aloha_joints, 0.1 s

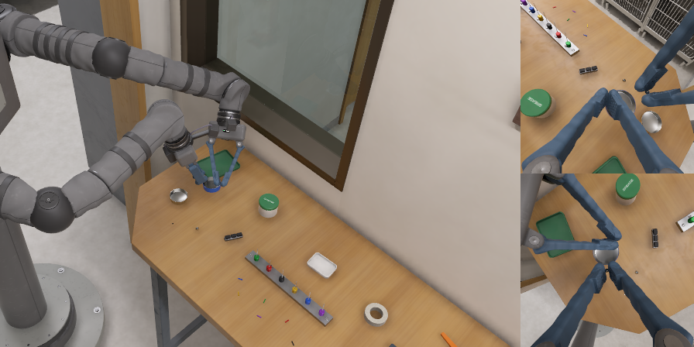R joints 82 7 -78 76 -141 98 2, 630 85 135, 28 20 -94, 57 -82 0, 5. L joints 103 -18 135 62 65 103 -158, 684 107 106, 8 -70 -71, -99 -12 0, 0. Camera 935 -990 1386, -9 67 -74, 97 22 8
[1.794, -0.316, 2.350, 1.089, 1.131, 1.806, -2.765, 0.00, 1.437, 0.122, -1.359, 1.325, -2.460, 1.717, 0.035, 0.04]

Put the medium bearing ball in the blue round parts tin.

[1.794, -0.316, 2.350, 1.090, 1.131, 1.806, -2.765, 0.00, 1.419, 0.084, -1.352, 1.245, -2.470, 1.690, 0.004, 0.05]
